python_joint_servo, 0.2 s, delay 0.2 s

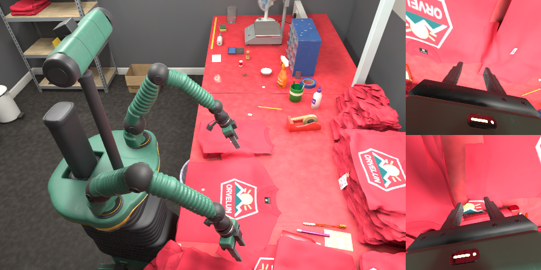R joints 21 44 23 98 -42 23 35, 621 -244 106, 37 -4 -93, 11 99 0, 55. L joints 10 24 -4 113 7 19 -7, 553 311 181, 40 9 -91, -21 98 0, 55. Torso joints 633. Base. Camera 633 -819 1275, -16 72 -68, 98 18 -5
right.servo_j([0.371, 0.767, 0.396, 1.703, -0.725, 0.403, 0.609])
right.gripper.move(0.055)
left.servo_j([0.174, 0.416, -0.071, 1.971, 0.114, 0.334, -0.117])
left.gripper.move(0.055)
torso.move(0.633)
base.move(0.000, 0.000, 0.000)

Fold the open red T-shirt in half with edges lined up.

right.servo_j([0.284, 0.945, 0.288, 1.588, -0.765, 0.317, 0.658])
left.servo_j([0.175, 0.415, -0.070, 1.972, 0.114, 0.334, -0.119])
